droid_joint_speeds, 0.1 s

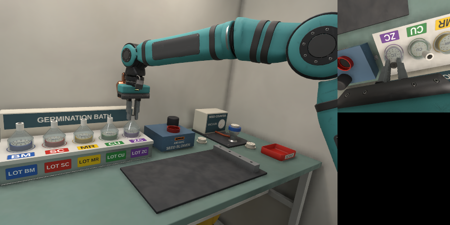R joints -15 22 77 0 81 18, 851 216 145, 0 0 -100, 4 100 0, 17. Base. Camera 138 582 354, 78 -59 -22, -58 -81 9

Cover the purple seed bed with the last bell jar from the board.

[0.00, 0.00, 0.00, 0.00, -0.01, 0.00, 0.88, 0.000, 0.000, 0.00]
